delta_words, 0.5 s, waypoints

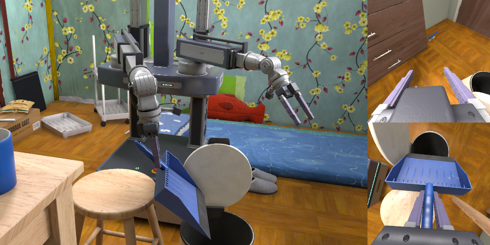R -60 494 983, 17 99 0, 3 -1 -100, 22. L 452 426 1227, 48 70 -53, -75 0 -66, 80. Camera 1094, 1 35 94, 100 -4 0

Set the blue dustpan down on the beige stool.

R right 74 up 1 away 2 tipleft 20 close 21 L right 0 tipaway 0
